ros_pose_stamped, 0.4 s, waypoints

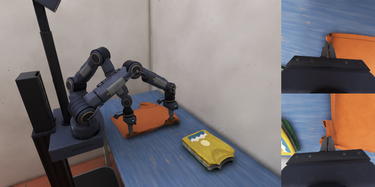R 634 -149 87, 6 -10 -99, -9 99 -11, 2. L 330 -134 42, -1 -18 -98, -10 98 -18, 3. Base. Camera 61 -980 731, 35 84 -42, 92 -40 -4
right_pose: {position: {x: 0.6337, y: -0.1492, z: 0.0867}, orientation: {x: -0.048, y: 0.997, z: -0.052, w: 0.028}}
right_gripper: {position: 0.0022}
left_pose: {position: {x: 0.3304, y: -0.1339, z: 0.0419}, orientation: {x: 0.047, y: -0.995, z: 0.090, w: 0.007}}
left_gripper: {position: 0.0029}
base: {forward: 0.0000, left: 0.0000, turn_left: 0.000}

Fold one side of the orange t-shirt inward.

right_pose: {position: {x: 0.6295, y: -0.1081, z: 0.1041}, orientation: {x: -0.051, y: 0.995, z: -0.078, w: 0.038}}
right_gripper: {position: 0.0004}
left_pose: {position: {x: 0.3294, y: -0.1168, z: 0.0493}, orientation: {x: 0.048, y: -0.989, z: 0.136, w: 0.014}}
left_gripper: {position: 0.0000}
base: {forward: -0.0001, left: 0.0000, turn_left: 0.000}
